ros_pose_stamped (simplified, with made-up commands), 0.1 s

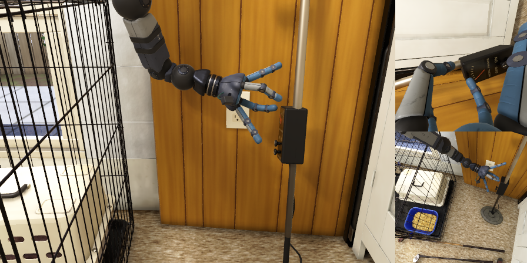R 50 457 531, 56 79 -24, -68 27 -68, 37, tips 0 -27 147, 115 0 129, 0 26 146, -115 0 129. Base. Camera 752 -50 791, -86 35 -37, 39 92 -2
pose: {position: {x: 0.0497, y: 0.4573, z: 0.5308}, orientation: {x: -0.601, y: 0.509, z: 0.053, w: 0.614}}
gripper: {position: 0.0373}
thumb: {thumb_x: 0.0000, thumb_y: -0.0269, thumb_z: 0.1469}
index: {index_x: 0.1145, index_y: 0.0000, index_z: 0.1293}
middle: {middle_x: 0.0000, middle_y: 0.0264, middle_z: 0.1465}
ring: {ring_x: -0.1150, ring_y: 0.0000, ring_z: 0.1289}
base: {forward: 0.0000, left: 0.0000, turn_left: 0.000}

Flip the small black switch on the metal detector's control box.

pose: {position: {x: 0.0492, y: 0.4586, z: 0.5078}, orientation: {x: -0.600, y: 0.509, z: 0.053, w: 0.615}}
gripper: {position: 0.0375}
thumb: {thumb_x: 0.0000, thumb_y: -0.0275, thumb_z: 0.1470}
index: {index_x: 0.1153, index_y: 0.0000, index_z: 0.1288}
middle: {middle_x: 0.0000, middle_y: 0.0268, middle_z: 0.1468}
ring: {ring_x: -0.1153, ring_y: 0.0000, ring_z: 0.1288}
base: {forward: 0.0001, left: -0.0003, turn_left: 0.000}
